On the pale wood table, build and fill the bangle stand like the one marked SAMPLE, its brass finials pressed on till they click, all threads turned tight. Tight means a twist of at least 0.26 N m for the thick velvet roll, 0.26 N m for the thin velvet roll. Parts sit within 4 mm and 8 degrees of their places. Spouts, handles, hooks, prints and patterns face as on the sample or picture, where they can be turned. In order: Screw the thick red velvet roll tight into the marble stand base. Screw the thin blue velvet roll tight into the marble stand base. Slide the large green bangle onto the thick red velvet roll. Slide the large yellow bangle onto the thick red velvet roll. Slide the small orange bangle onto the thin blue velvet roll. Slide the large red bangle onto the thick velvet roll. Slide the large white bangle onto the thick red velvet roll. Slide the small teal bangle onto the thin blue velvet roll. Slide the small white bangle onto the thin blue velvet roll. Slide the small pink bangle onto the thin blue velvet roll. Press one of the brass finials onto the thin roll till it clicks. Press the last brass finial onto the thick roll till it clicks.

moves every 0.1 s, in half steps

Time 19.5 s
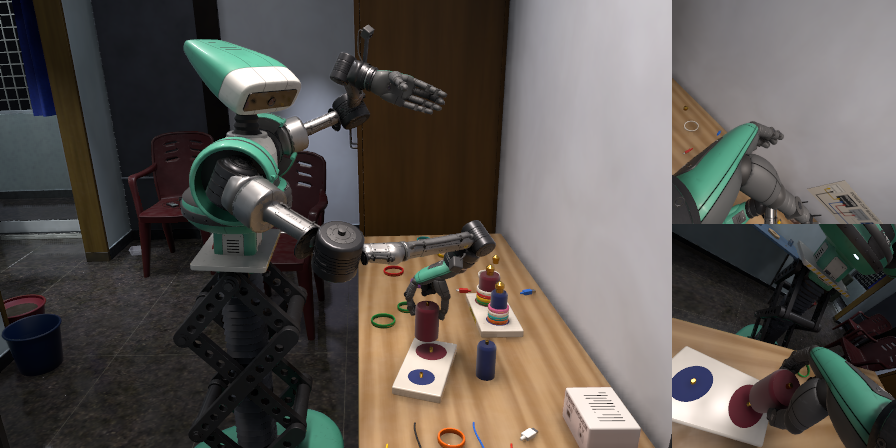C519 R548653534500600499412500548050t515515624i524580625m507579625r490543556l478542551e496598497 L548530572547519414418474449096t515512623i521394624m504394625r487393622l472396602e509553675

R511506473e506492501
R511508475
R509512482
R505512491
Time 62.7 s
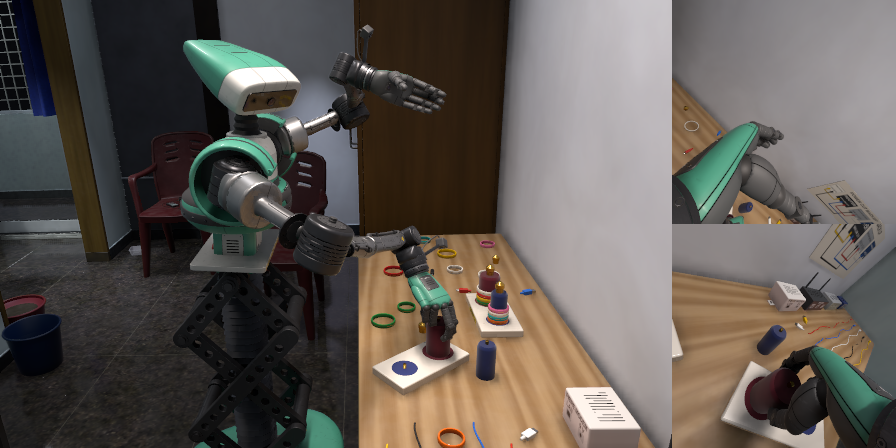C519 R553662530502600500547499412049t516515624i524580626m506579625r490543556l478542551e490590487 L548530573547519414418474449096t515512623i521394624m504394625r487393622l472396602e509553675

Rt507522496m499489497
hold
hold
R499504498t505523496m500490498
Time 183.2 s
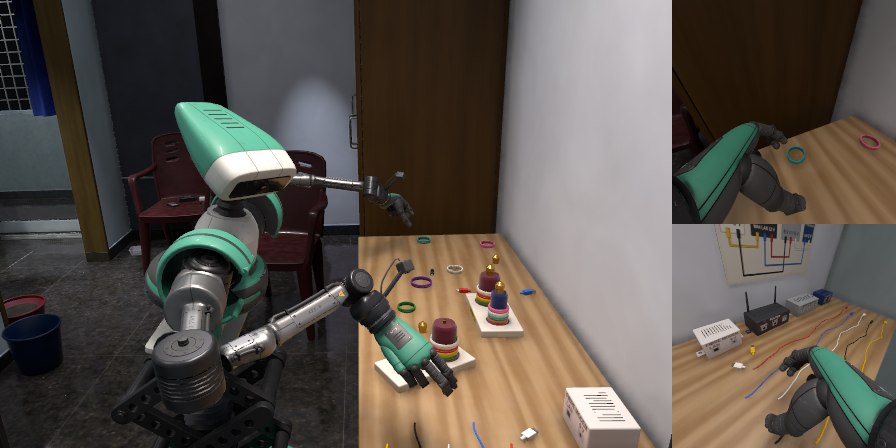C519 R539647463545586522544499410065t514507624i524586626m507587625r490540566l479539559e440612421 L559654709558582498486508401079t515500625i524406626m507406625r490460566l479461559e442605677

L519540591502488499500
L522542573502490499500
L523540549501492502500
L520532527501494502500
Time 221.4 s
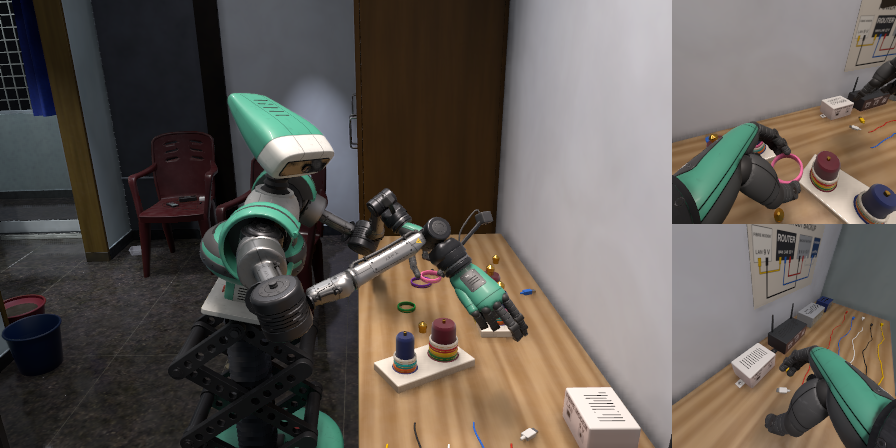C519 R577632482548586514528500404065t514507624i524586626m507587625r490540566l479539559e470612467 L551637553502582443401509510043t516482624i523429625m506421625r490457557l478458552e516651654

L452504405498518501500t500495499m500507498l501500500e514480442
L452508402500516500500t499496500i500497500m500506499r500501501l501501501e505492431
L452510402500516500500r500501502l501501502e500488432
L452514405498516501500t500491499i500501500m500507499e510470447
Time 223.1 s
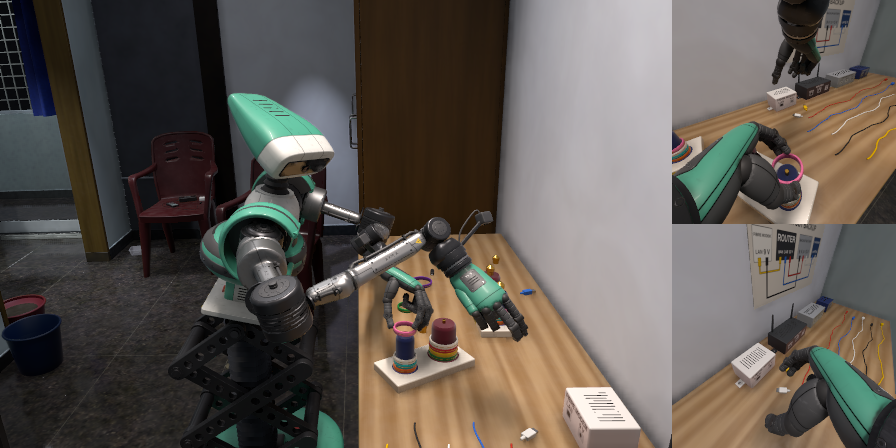C519 R577632482548586514528500404065t514507624i524586626m507587625r490540566l479539559e470612467 L532650516489582444405509531044t516483624i523428625m506421626r490458557l479459552e524633634

L498536501t499494499r500500501l500500501e506486510
L500542500e502498509
L501544502e498514507
L498540501t500492499i500501500m500508498e495518504
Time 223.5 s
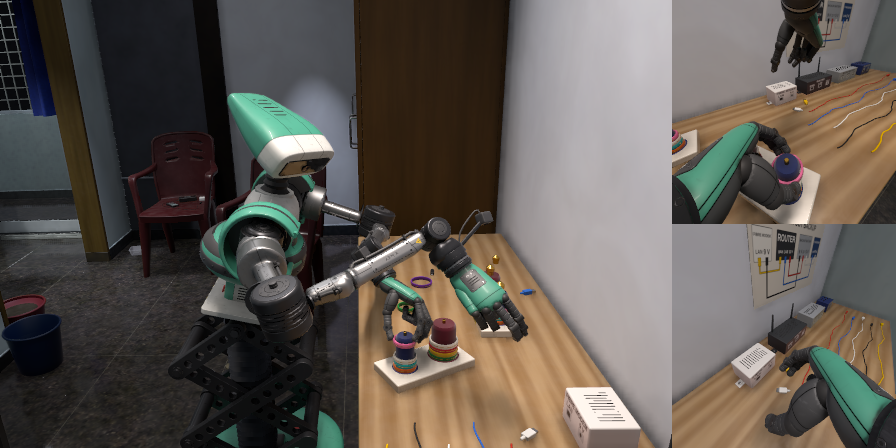C519 R577632482548586514528500404065t514507624i524586626m507587625r490540566l479539559e470612467 L532658516489582443405509531045t516483624i524426625m507421625r490458558l478459552e524633636

L498536501t500490499i500503500r500500499e495516504
L498524501t500488498i499505499m500509498l500499499
L498516501
L497508500t500489499r499499499
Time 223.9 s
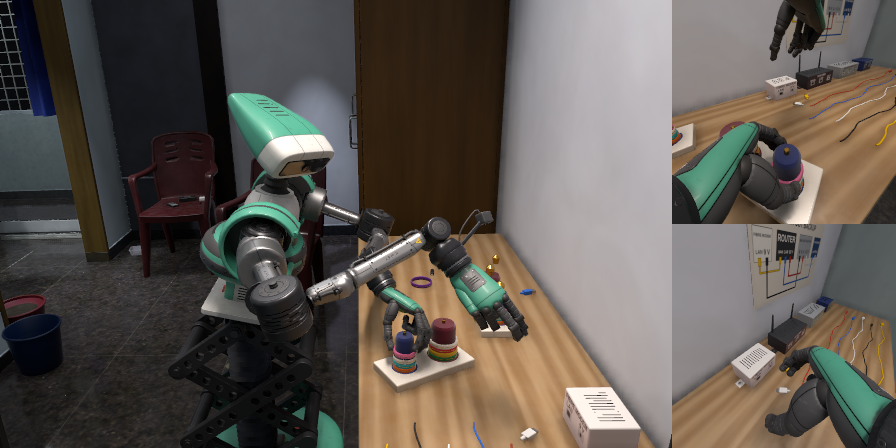C519 R577632482548586514528500404065t514507624i524586626m507587625r490540566l479539559e470612467 L532664516489582444405509531044t516483624i523427625m507421625r490458557l478458552e523636636

Li500502500l500500499
Lt500490499r500499499
Li500501500
Lt500493499m500506499
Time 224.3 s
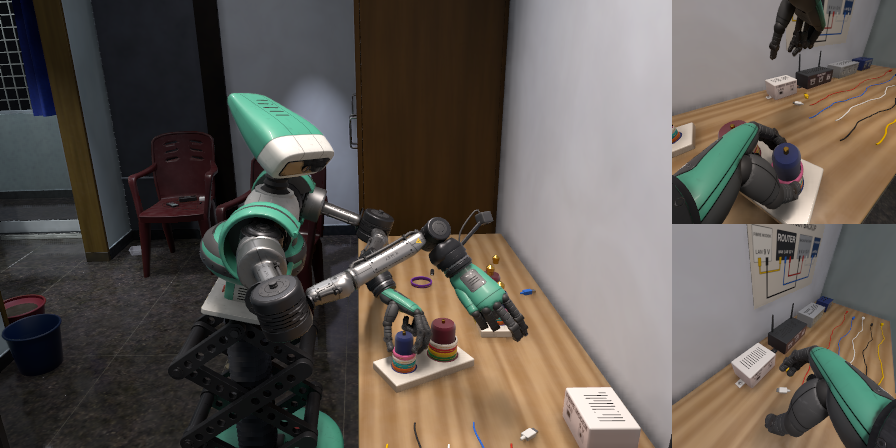C519 R577632482548586514528500404065t514507624i524586626m507587625r490540566l479539559e470612467 L532665516489582444405509531044t516483624i524427625m507421625r490457556l478458551e523636636

Lt500498500i500501500m500502500
Lt500501500i500499500m500499500r499500500
Lt500501500m500499500
Lt500502500i500498500m500498500
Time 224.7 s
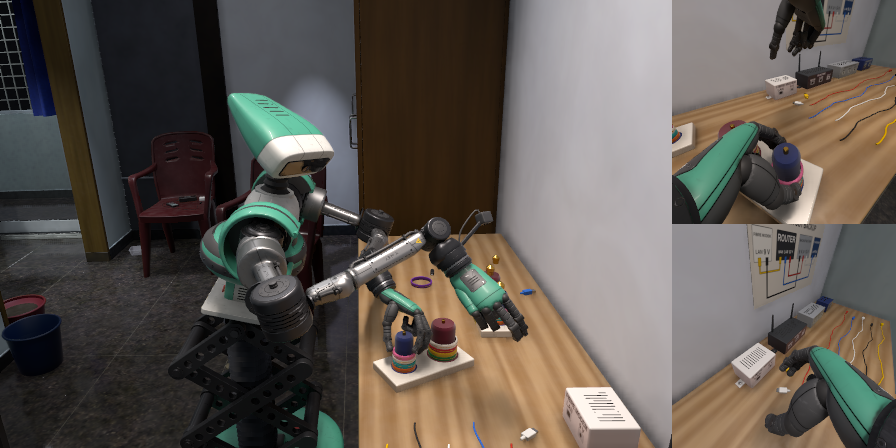C519 R577632482548586514528500404065t514507624i524586626m507587625r490540566l479539559e470612467 L531665516489582444405509531047t516485625i524426625m507420626r489457556l478458551e523636636

Lt500502500i500497500m500498500
Lt500506500i500492500m500495500r500501502l500500501
Lt500508500i500490500m500493500r501502503l500501503
Lt499506500m500496500r501502506l501503504
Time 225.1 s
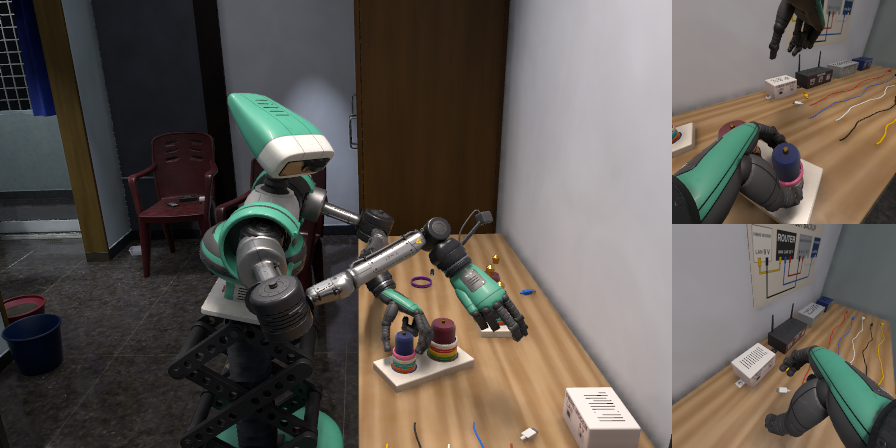C519 R577632482548586514528500404065t514507624i524586626m507587625r490540566l479539559e470612467 L531665516489582444405509531061t516491625i524417625m507414626r490458558l478459553e523636636

Li500495501r500500504l501501504
Lr500501503
Li500499500r500500502l501500502
L501496502r500500502l500500502
L501484504r500500502
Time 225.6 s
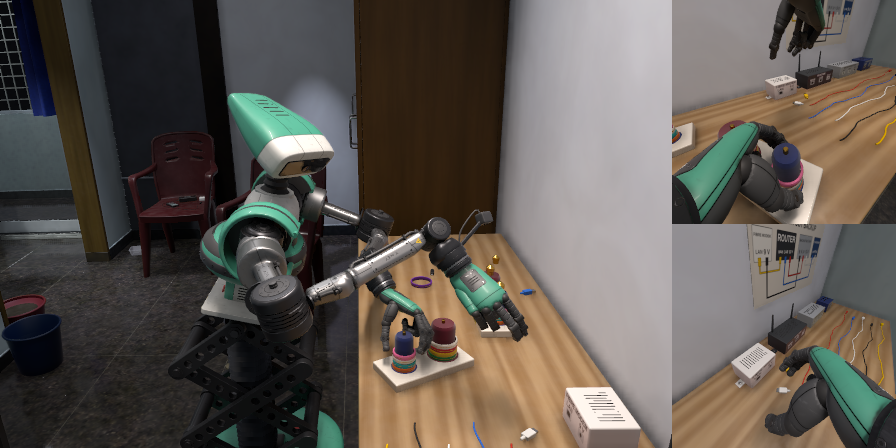C519 R577632482548586514528500404065t514507624i524586626m507587625r490540566l479539559e470612467 L532665516489582444405509531064t515493625i524414625m507414626r490459563l479460557e523636636

L502466509r500500502l500500502
L504446515
L508432522r500501501e513466515
L518428537503498500500r500501501l501500501e516458526
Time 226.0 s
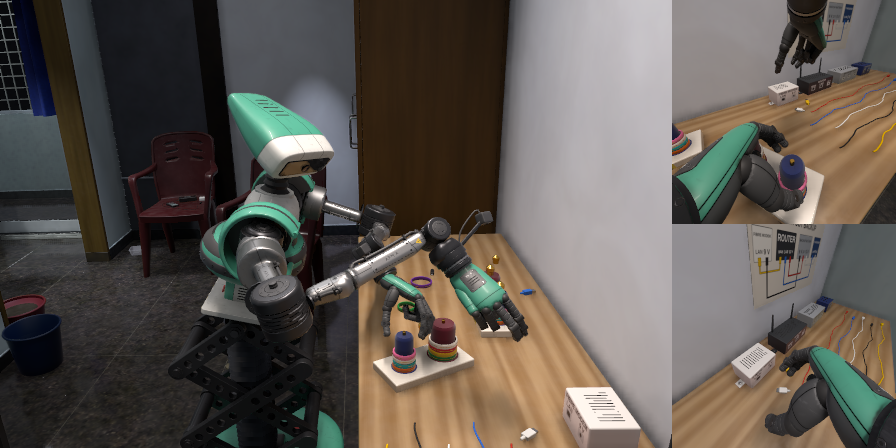C519 R577632482548586514528500404065t514507624i524586626m507587625r490540566l479539559e470612467 L533654519489582444405509531064t515493625i524414625m507414626r490459565l478460559e525632638

L528432552507496499500
L540442570509496498500l500501501
L548452582509496498500
L553464589510494499500e503474573
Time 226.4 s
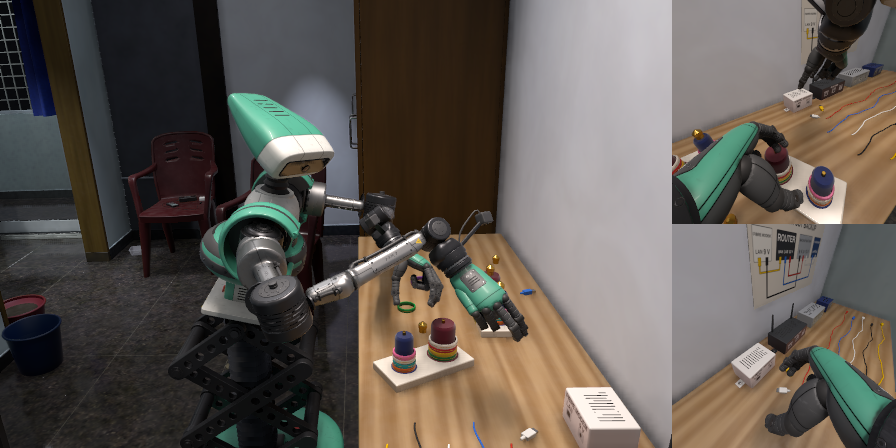C519 R577632482548586514528500404065t514507624i524586626m507587625r490540566l479539559e470612467 L540642533492585448404508528064t515493625i524414625m507414626r490460566l478461560e528625649

L556474592510494499500e499476574
L557478593510494499500e495480575
L557484593510494499500e489486571
L558486592512494498500e485486567
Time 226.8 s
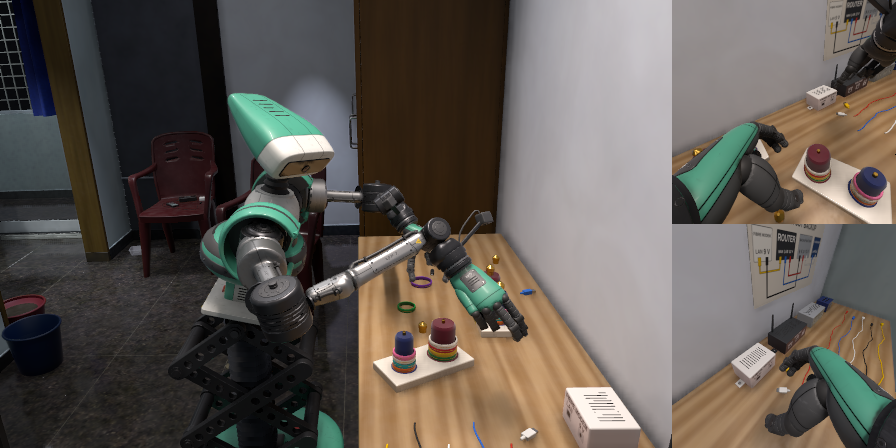C519 R577632482548586514528500404065t514507624i524586626m507587625r490540566l479539559e470612467 L552637553495588453403507524064t515493625i524414625m507414626r490460566l478461560e526620665

L558492592512494498500e483486564
L560496593513494500500
L560496593513492500500
L560498593512492498500
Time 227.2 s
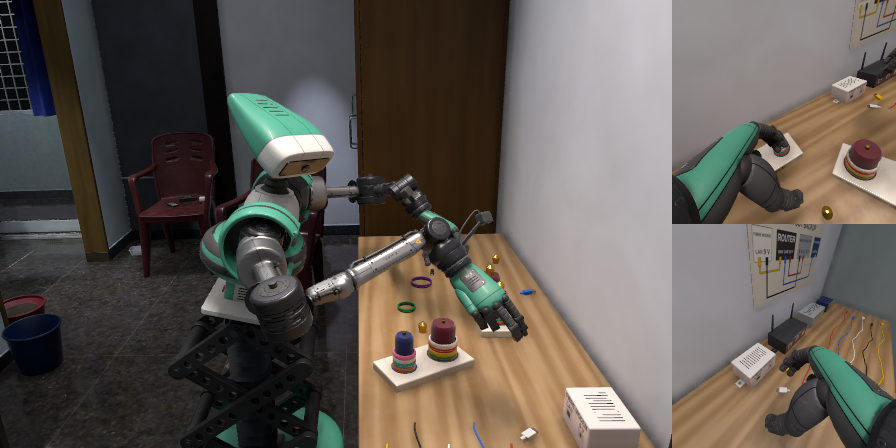C519 R577632482548586514528500404065t514507624i524586626m507587625r490540566l479539559e470612467 L565636573497592461402506520064t515493625i524414625m507414626r490460566l478461560e522618678

L558500592512492498500
L558502592513492500500e479488544
L558504592513494500500e480486538
L560506593513494500500
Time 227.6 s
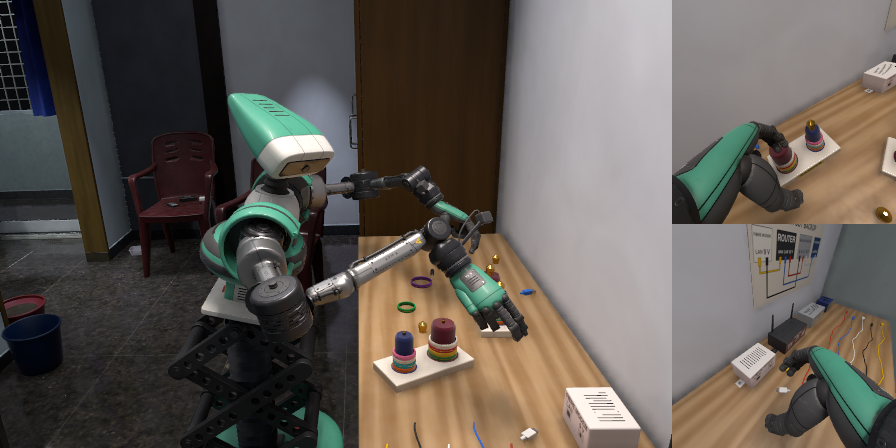C519 R577632482548586514528500404065t514507624i524586626m507587625r490540566l479539559e470612467 L577637593500595469401505516064t515493625i524414625m507414626r490460566l478461560e518616687

L560508593513492500500
L558510592513492500500
L560510591513492500500
L560512591513492500500
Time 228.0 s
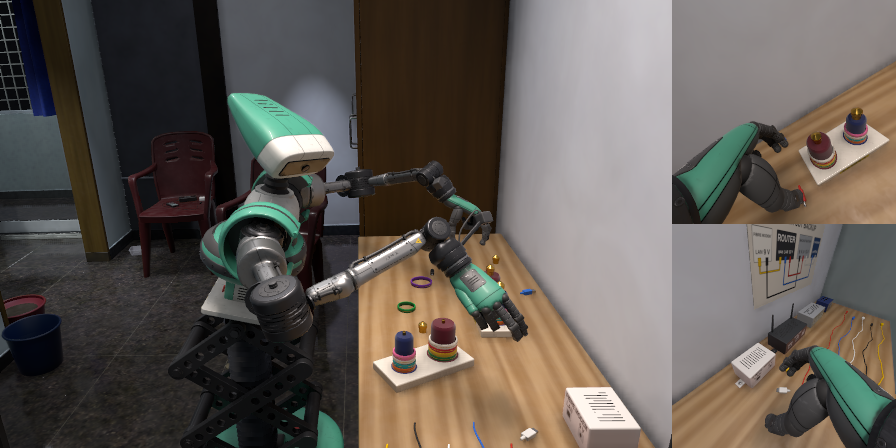C519 R577632482548586514528500404065t514507624i524586626m507587625r490540566l479539559e470612467 L590639613501597478401503511064t515493625i524414625m507414626r490460566l478461560e514616692

L558514592512492498500e490494513
L558516592510494499500e492492512
L560518591510494499500
L560524591511492501500
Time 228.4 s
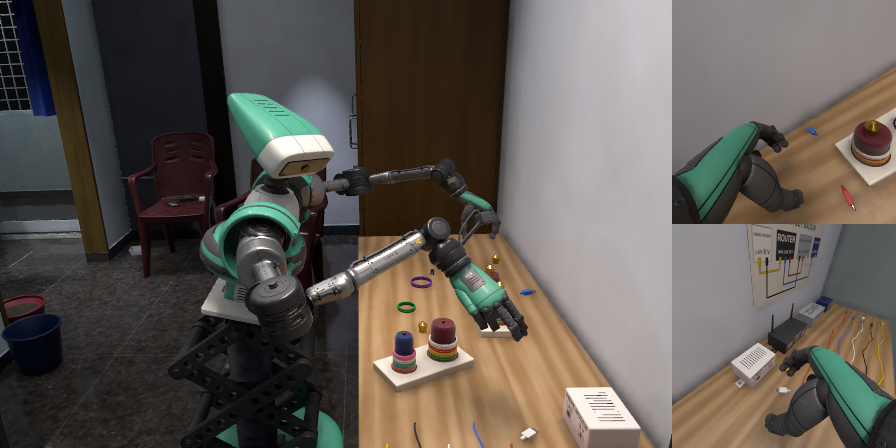C519 R577632482548586514528500404065t514507624i524586626m507587625r490540566l479539559e470612467 L603643633501599485400502506064t515493625i524414625m507414626r490460566l478461560e513615694

L559524589513492500500
L557528590511494501500
L556532589510494499500
L555538584510494499500
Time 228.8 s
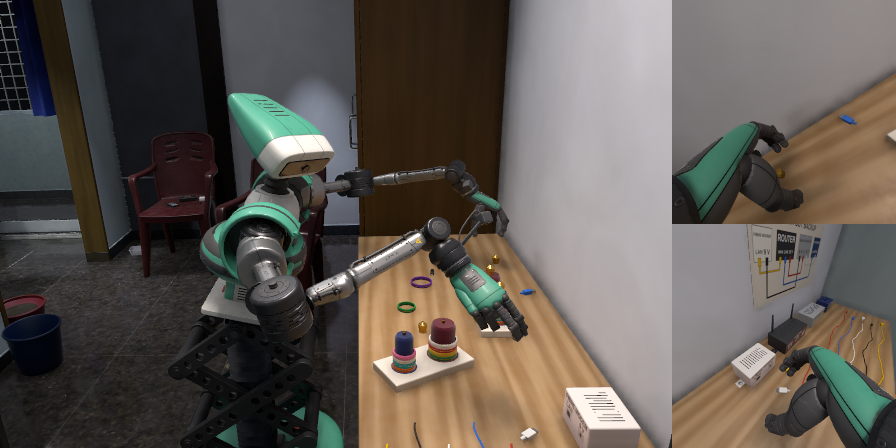C519 R577632482548586514528500404065t514507624i524586626m507587625r490540566l479539559e470612467 L615649652500600493400500501064t515493625i524414625m507414626r490460566l478461560e514616692

L554542580510494499500
L544546565507494499500
L533546548506496498500e513504481
L522542529506498498500
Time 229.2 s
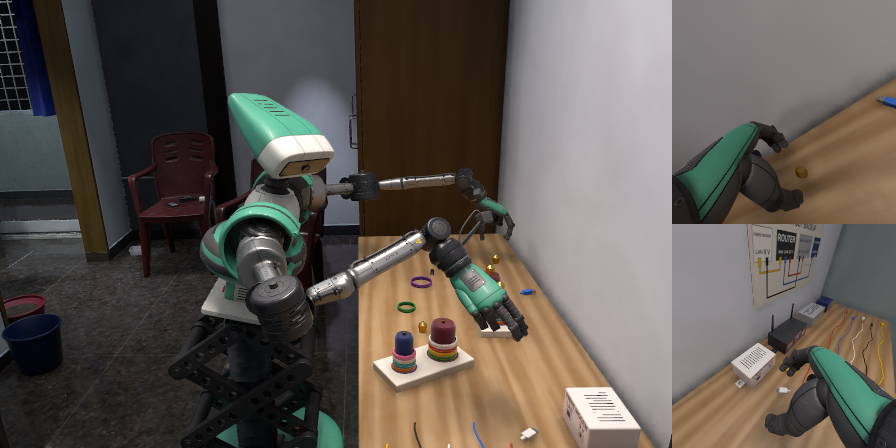C519 R577632482548586514528500404065t514507624i524586626m507587625r490540566l479539559e470612467 L624659667500600498400500498064t515493625i524414625m507414626r490460566l478461560e517618687

L512530514504498499500
L503518503
hold
hold
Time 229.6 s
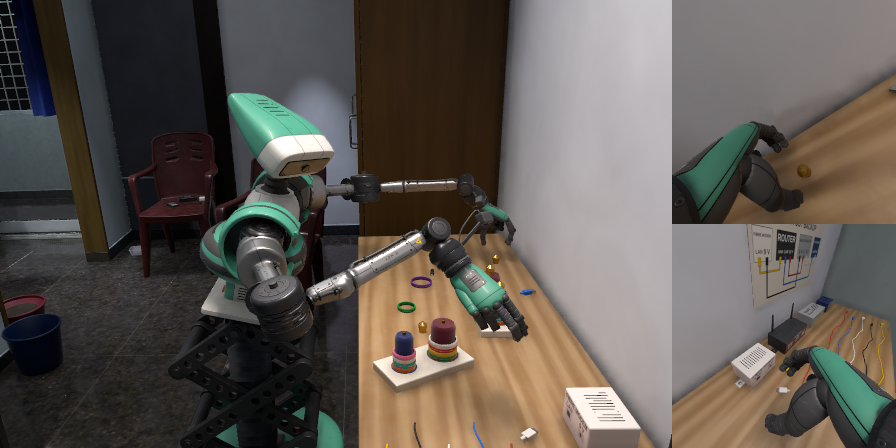C519 R577632482548586514528500404065t514507624i524586626m507587625r490540566l479539559e470612467 L626663669500600500400500497064t515493625i524414625m507414626r490460566l478461560e518619686

hold
R500500503
R501502510500494503500
R501506526496484508500
R502510546495472512500
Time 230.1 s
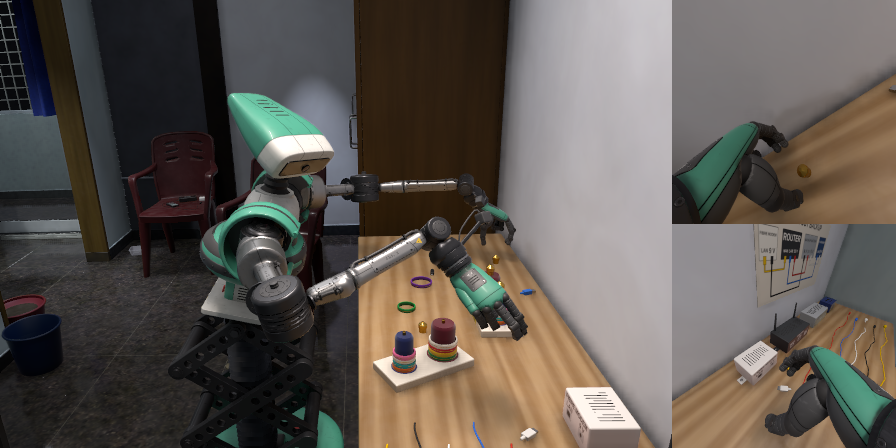C519 R577632485545588515533500405065t514507624i524586626m507587625r490540566l479539559e471612467 L626663669500600500400500497064t515493625i524414625m507414626r490460566l478461560e518619686

R501514564494460518500
R499516579491450520500
R492518593488440523500e530516511
R486520605488430523500e532522513
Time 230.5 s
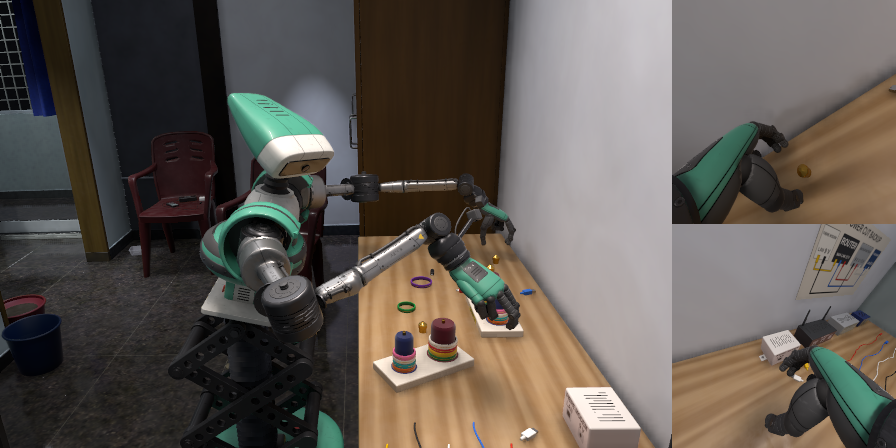C519 R575636501525594521563501422065t514507624i524586626m507587625r490540566l479539559e476614469 L626663669500600500400500497064t515493625i524414625m507414626r490460566l478461560e518619686

R480520613488420523500e533522514
R474516616485412520500e534520516
R467512616486408517500e535524517
R460508614488406510500e536526522
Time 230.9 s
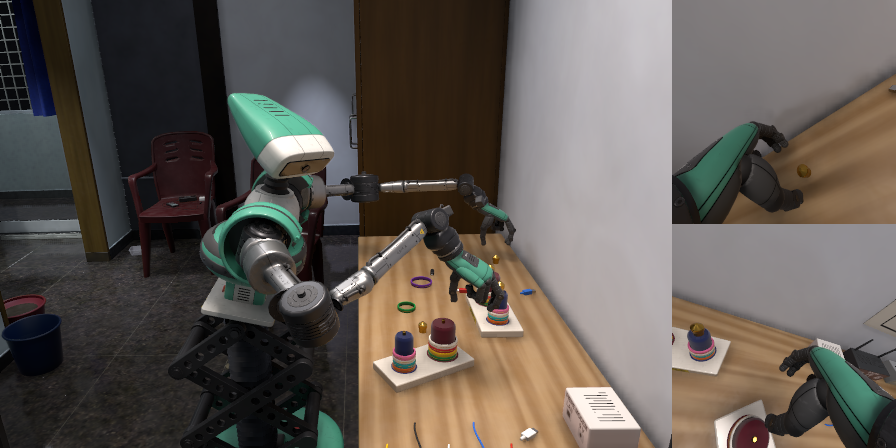C519 R569640525497598518596507473065t514507624i524586626m507587625r490540566l479539559e483619472 L626663669500600500400500497064t515493625i524414625m507414626r490460566l478461560e518619686

R456504607490404506500e531528521
R453500599491404502500e528528521
R453496591493408495500e526526522
R454496580496416493500e522528520
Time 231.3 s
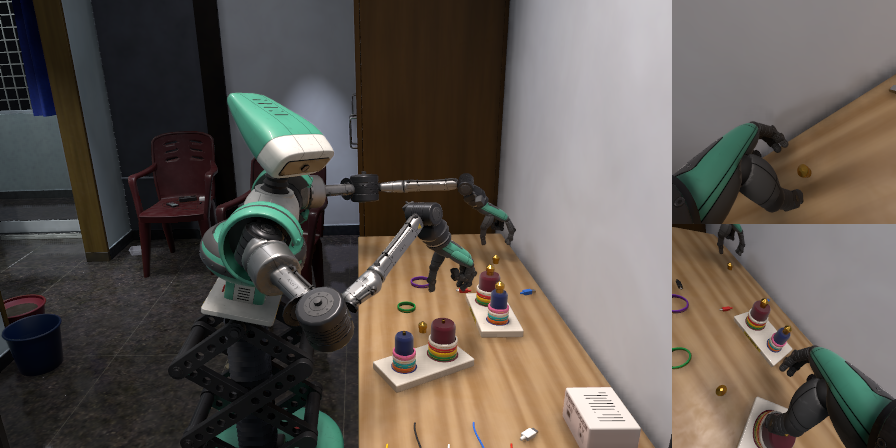C519 R559641546488599504592509539065t514507624i524586626m507587625r490540566l479539559e490625477 L626663669500600500400500497064t515493625i524414625m507414626r490460566l478461560e518619686

R458492569499424490500e521526519
R462490558501432489500e517524517
R469492547503442487500e514522517
R475490536503454487500e510516512
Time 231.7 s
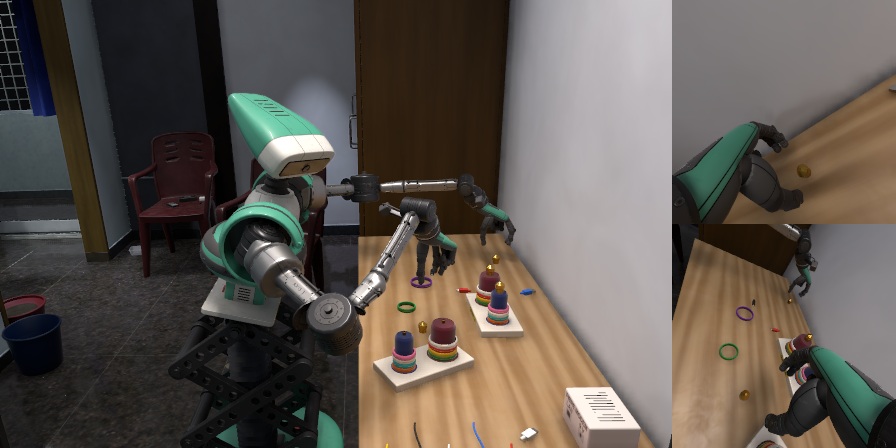C519 R552639558496600499562503579065t514507624i524586626m507587625r490540566l479539559e493629481 L626663669500600500400500497064t515493625i524414625m507414626r490460566l478461560e518619686

R481494527502466490500e508512509
R488494517503480495500
R495496507502492499500
hold
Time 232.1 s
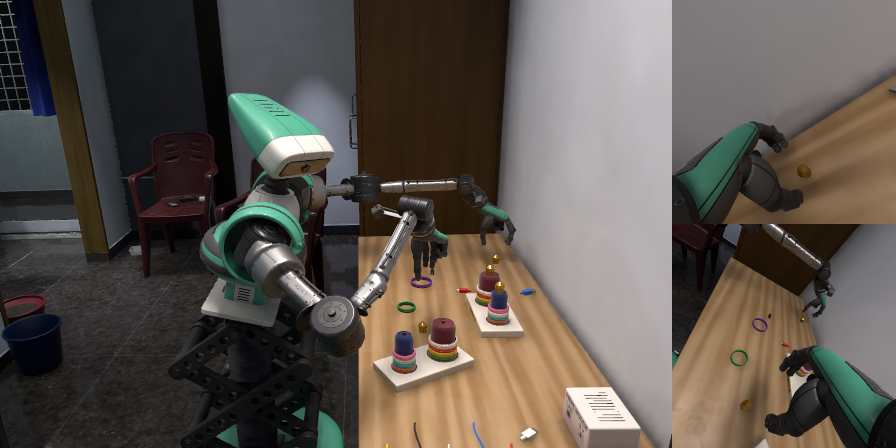C519 R549638562501600500547499588065t514507624i524586626m507587625r490540566l479539559e495631482 L626663669500600500400500497064t515493625i524414625m507414626r490460566l478461560e518619686

hold
R500512500t500501500m500499500
R500526500t500505500i500495500m500495500
R500542500i500491500
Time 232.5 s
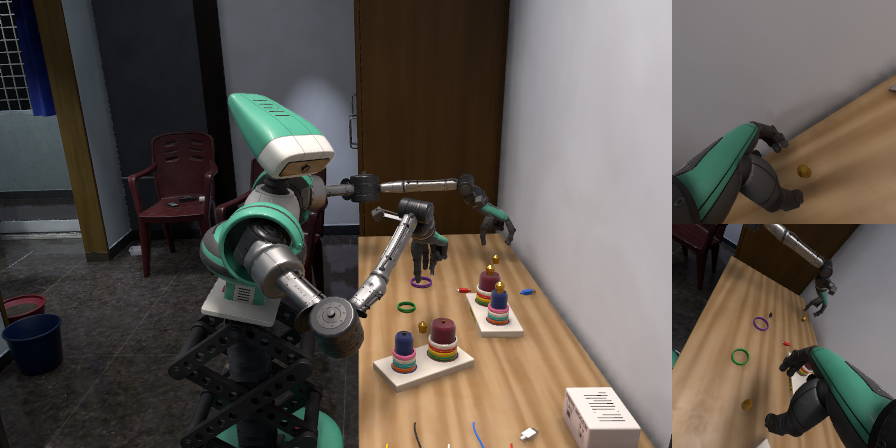C519 R549641562501600500548499588063t515508624i524586626m507585625r490540566l479539559e494632482 L626663669500600500400500497064t515493625i524414625m507414626r490460566l478461560e518619686

R500552500t500505500i500496500m500495500
R500564500t500504500i500496500m500495500
R499572498t500504500i500498500
R499566498t500499500i500499500m500499500
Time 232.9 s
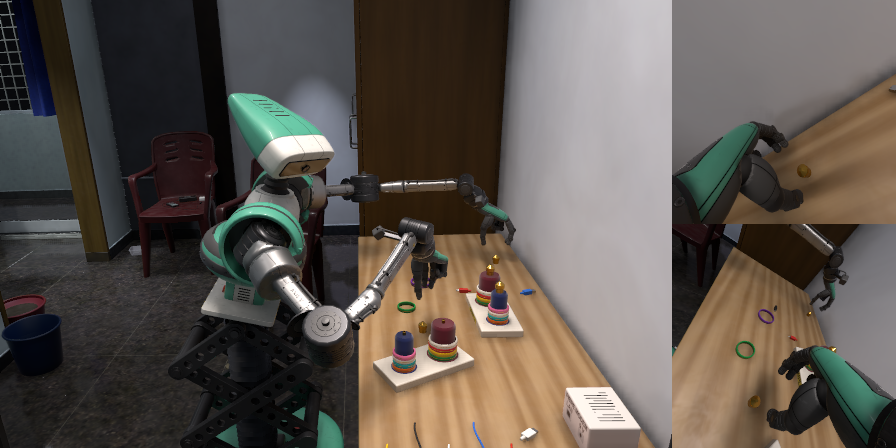C519 R549654562501600500548500588050t515514624i524579626m507579626r490540566l479539559e489636481 L626663669500600500400500497064t515493625i524414625m507414626r490460566l478461560e518619686

R500554500t501504499i499497499m500497499
R498540501t500502500i500499500m500499500
R498528501t500503500i500498500m500498500
R500512500i500501500m500500501
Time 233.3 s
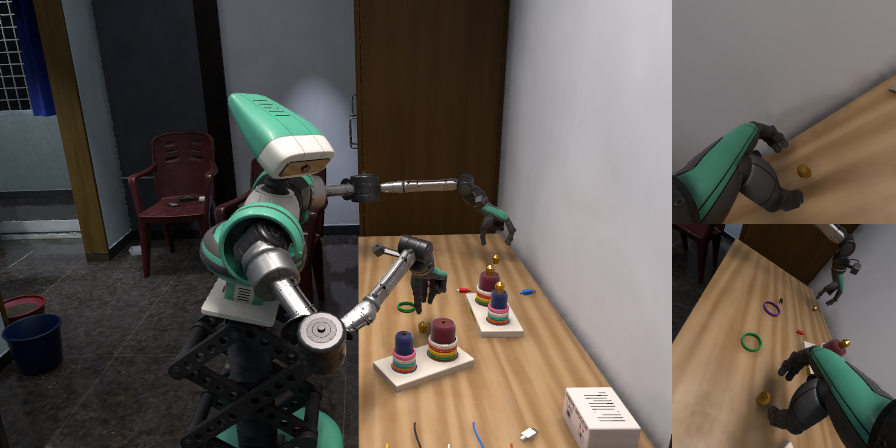C519 R549663562501600500548500588046t515516624i524577626m507577625r490540566l479539560e486639480 L626663669500600500400500497064t515493625i524414625m507414626r490460566l478461560e518619686

hold
Ri500501500
Rm500500499
R499500498
R499510498
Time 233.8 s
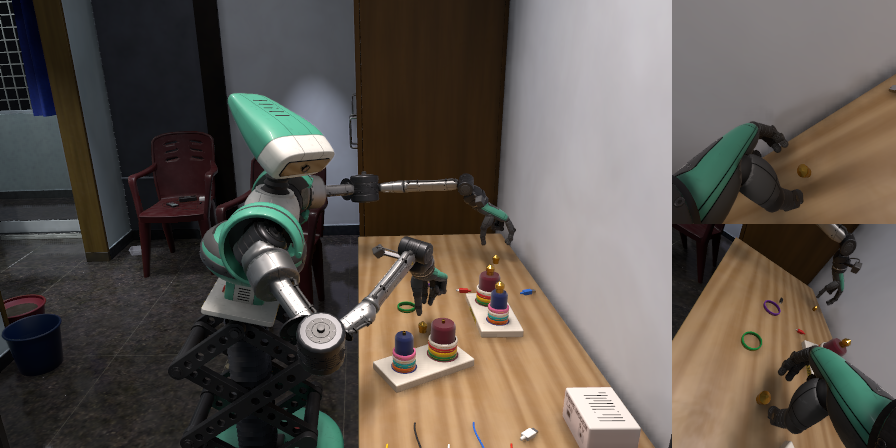C519 R549664562501600500548499588046t515516624i524578626m507577625r490540566l479539560e486639480 L626663669500600500400500497064t515493625i524414625m507414626r490460566l478461560e518619686

R497520497
R499532496
R499540496
R499544498
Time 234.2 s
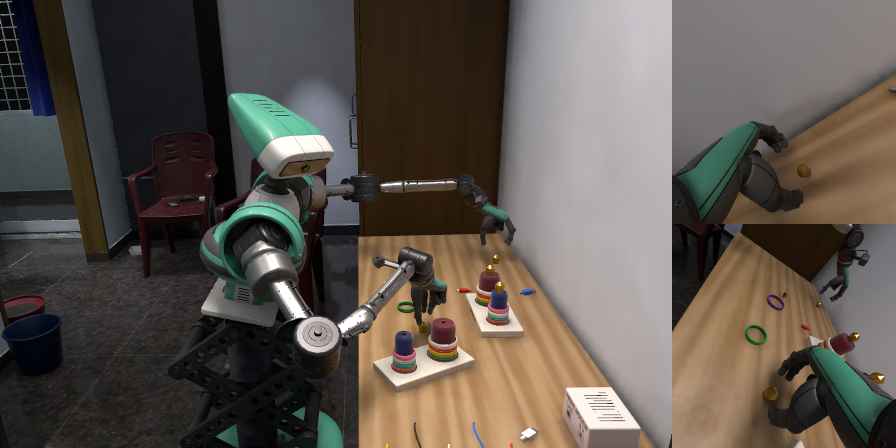C519 R549671561501600500548500588046t515516624i524578626m507577625r490540566l479539560e484641480 L626663669500600500400500497064t515493625i524414625m507414626r490460566l478461560e518619686

R499542498
R500532500
R500520500
hold
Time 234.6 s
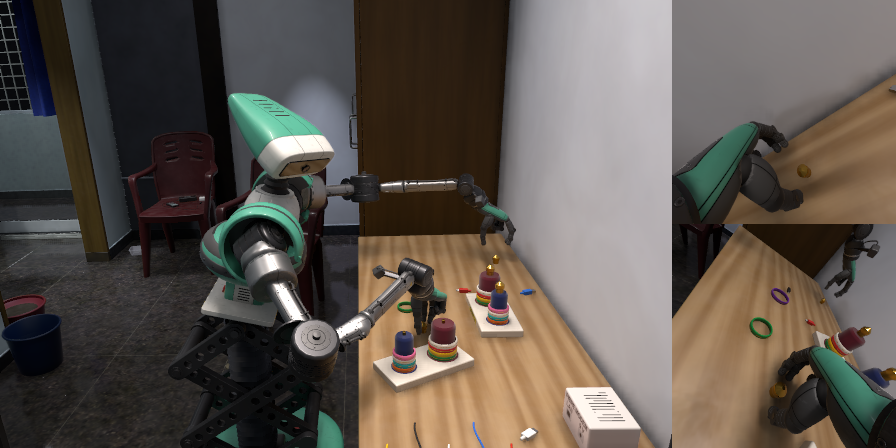C519 R549677561501600500548500588046t515516624i524578626m507577625r490540566l479539560e482643480 L626663669500600500400500497064t515493625i524414625m507414626r490460566l478461560e518619686

hold
R500500500
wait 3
Re497506503
Re495526512
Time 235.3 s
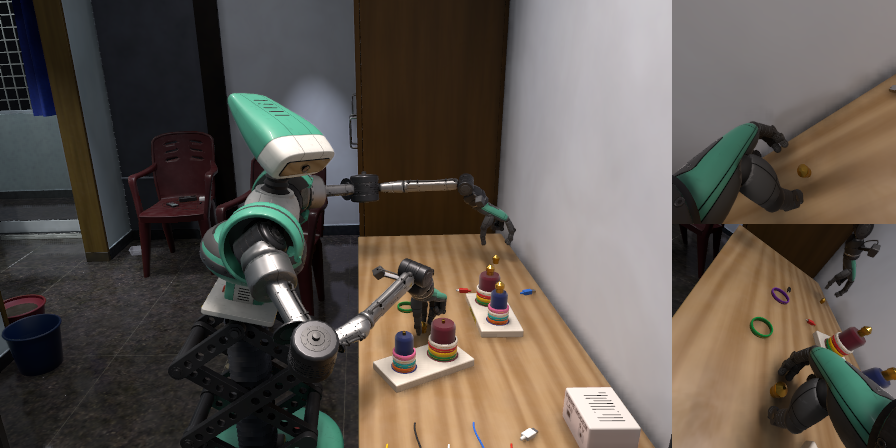C519 R549677561501600500548499588046t515516624i524578626m507577625r490540566l479539560e482643480 L626663669500600500400500497064t515493625i524414625m507414626r490460566l478461560e518619686

R498498501e491542523
Re490552529
Re490550532
Re492538525
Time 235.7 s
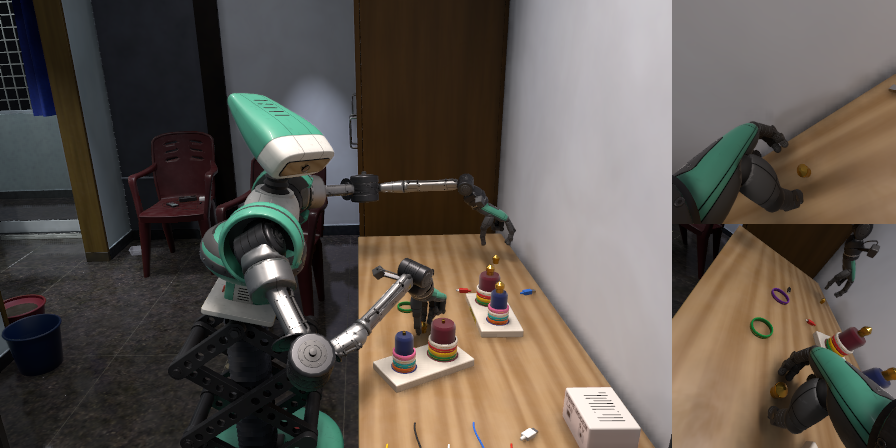C519 R549677562500600501548499588046t515516624i524578626m507577625r490540566l479539560e480653485 L626663669500600500400500497064t515493625i524414625m507414626r490460566l478461560e518619686

hold
hold
hold
Rt500504500i500496500m500497500
Rt500509500i500490500m500491500
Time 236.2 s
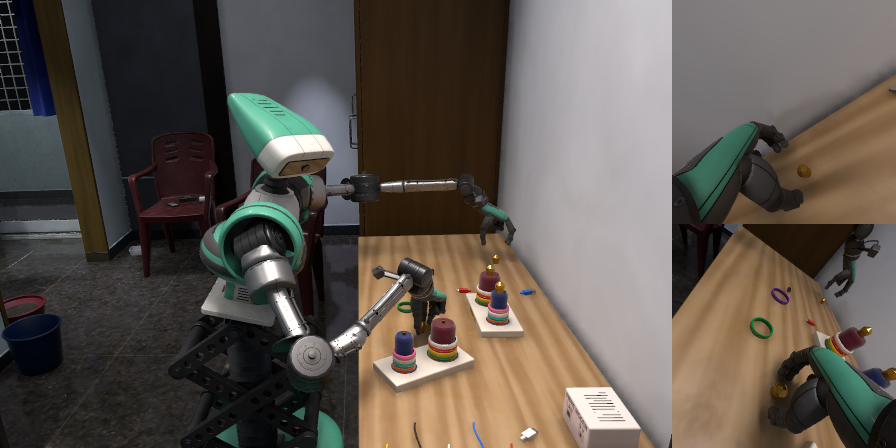C519 R549677561501600500548500588045t515517624i524577626m507577625r490540566l479539560e480655487 L626663669500600500400500497064t515493625i524414625m507414626r490460566l478461560e518619686

Rt500512500i500488500m500489500
Rt500511500i500487500m500489500
Rt500510500i500494500m500490500
Rt500503500i500494500m500496500
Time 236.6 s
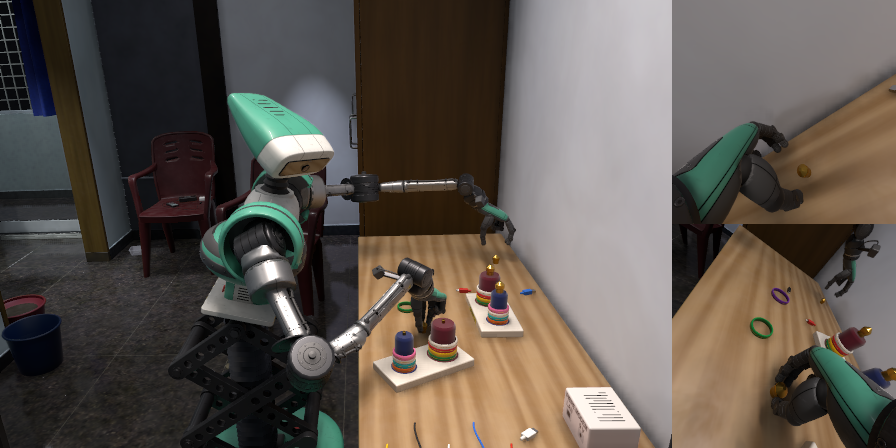C519 R549677561501600500548500588019t515530624i524563626m507564625r490540566l479539560e480655487 L626663669500600500400500497064t515493625i524414625m507414626r490460566l478461560e518619686

Rt500499500i500498499m499500500
Rt501507497i499494498m499497498r500500499l500500499
Rt502516495i498491497m499493497r500500497l500500497
Rt502514496i499493498m500495498l501500497
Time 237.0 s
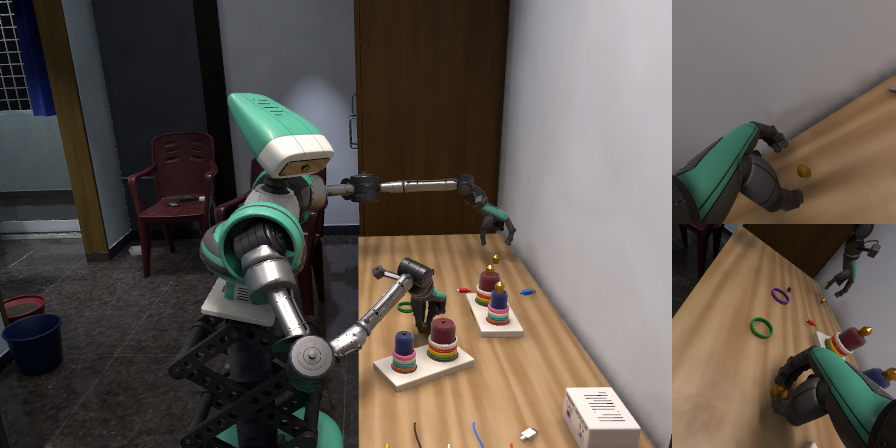C519 R549677561501600500548500588016t515531624i524562625m506562624r490540565l479539558e480655487 L626663669500600500400500497064t515493625i524414625m507414626r490460566l478461560e518619686

Rt501511497r500500497
Rt501512496r500500497l501501498
R500494500l500500498
R500480500t501513496i498492498m500494498r500500497l500500498
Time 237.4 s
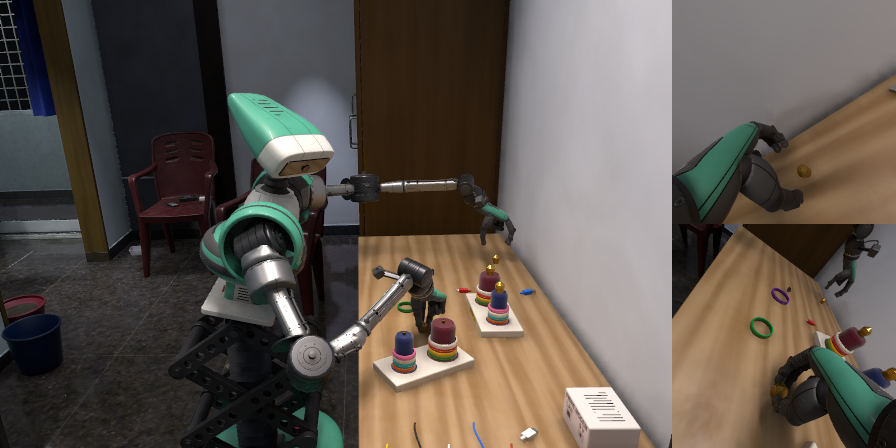C519 R549677561501600500548500588015t515531624i524561625m506562624r490540561l479540555e480655487 L626663669500600500400500497064t515493625i524414625m507414626r490460566l478461560e518619686

R499464496r500500497l500500498
R494450484500498500500
R490442469500496500500r500501497l500501498
R483434449500494500500i499491497l500501498
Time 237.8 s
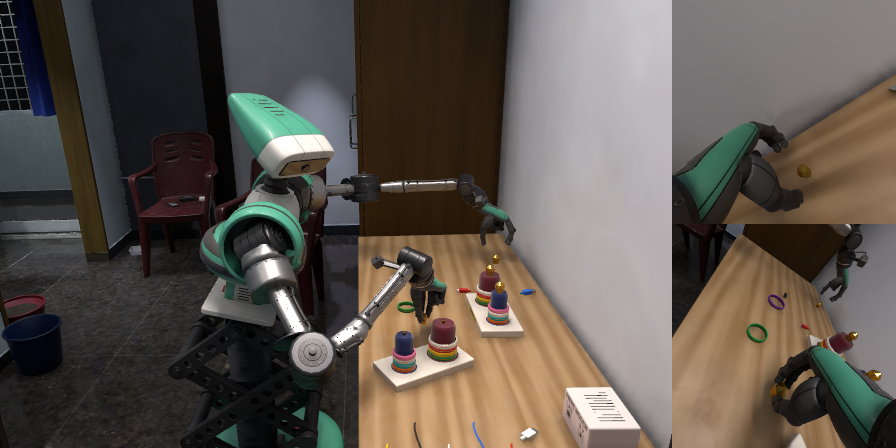C519 R548668558501600500547499588015t515531624i524561626m506562625r490540558l479540553e481651485 L626663669500600500400500497064t515493625i524414625m507414626r490460566l478461560e518619686

R478432433500494500500t502516495i498490496m500493497
R474432422500494500500t502518494i498489496m500492496r499501499l500501499
R475436417500492500500t502519493m500491496
R473440411500492500500t502519494r499502499l500501499
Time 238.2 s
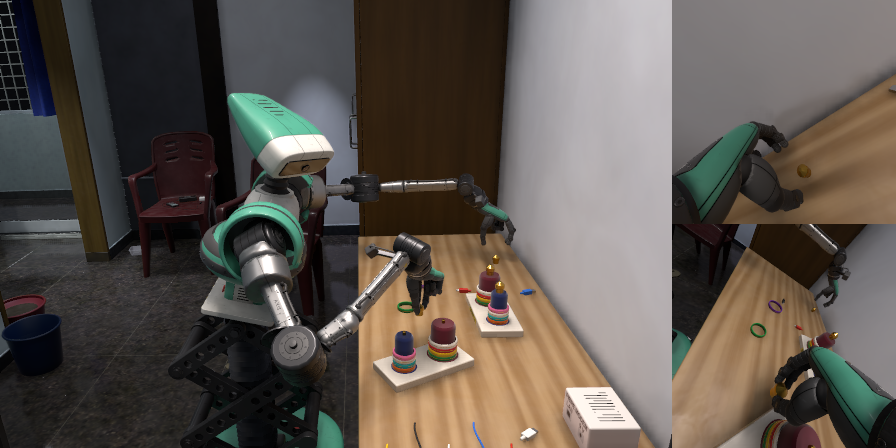C519 R543654543502600500542499591015t515531624i524561625m506561624r490541557l478541551e474643476 L626663669500600500400500497064t515493625i524414625m507414626r490460566l478461560e518619686

R473444411501492502500e455464468
R471452412500492503500m499492497e455470475
R472464417498494501500e458478481
R477480425498496501500
